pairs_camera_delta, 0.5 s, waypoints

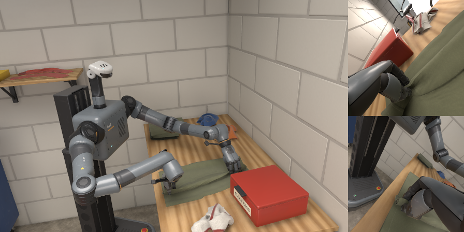R -27 362 1307, 6 90 44, -19 -42 88, 1, tips 15 38 123, 24 54 125, 6 56 124, -13 55 122. L 300 293 1425, 18 90 40, -34 -32 88, 2, tips 16 -38 123, 24 -55 125, 6 -57 125, -13 -54 121. Base. Camera 844, -6 -93 -37

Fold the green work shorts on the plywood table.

R: position x=+3 y=+8 z=-18 rotation rx=-2.8 ry=+0.3 rz=+0.0 grip=+28 thumb thumb_x=+2 thumb_y=-14 thumb_z=+0 index index_x=+2 index_y=+15 index_z=-1 middle middle_x=+0 middle_y=+13 middle_z=+0 ring ring_x=-1 ring_y=+13 ring_z=-1 | L: position x=+2 y=+5 z=-13 rotation rx=-0.2 ry=+0.5 rz=+0.5 grip=+27 thumb thumb_x=+1 thumb_y=+14 thumb_z=+0 index index_x=+2 index_y=-15 index_z=-1 middle middle_x=+0 middle_y=-13 middle_z=-1 ring ring_x=-2 ring_y=-15 ring_z=+0 | base forward=+0 left=+0 turn_left=+0.0
